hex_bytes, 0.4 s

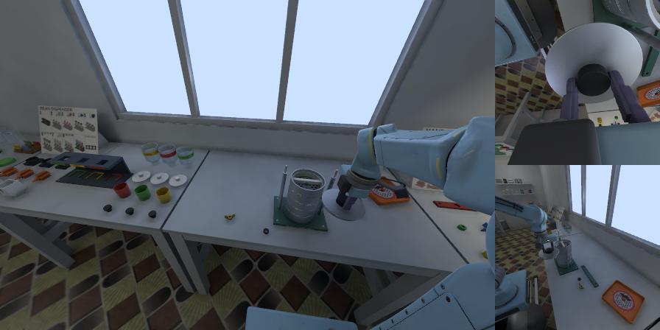R 286 380 319, -1 100 0, 14 0 99, 39. Camera 601, 0 60 80, 100 0 0

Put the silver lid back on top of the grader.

B0CA5C635800800800FF0
